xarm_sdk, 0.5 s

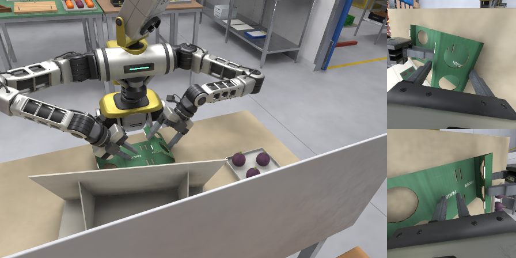R 366 -104 24, -2 67 -74, -3 74 67, 23. L 361 5 51, 2 -62 -78, -2 78 -62, 90. Base. Camera 1113 -237 712, -71 35 -61, 39 92 7
right.set_servo_cartesian([366.2, -103.6, 24.2, 138.1, 0.3, -178.2])
right.set_gripper_position(175)
left.set_servo_cartesian([361.3, 5.4, 50.7, -141.5, 0.2, -178.2])
left.set_gripper_position(698)
base.move(0.0, 0.0, 0.0)

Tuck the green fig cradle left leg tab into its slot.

right.set_servo_cartesian([364.8, -101.6, 15.1, 138.1, -0.3, -178.0])
right.set_gripper_position(188)
left.set_servo_cartesian([361.9, 4.0, 52.3, -137.1, 0.1, -178.5])
left.set_gripper_position(680)
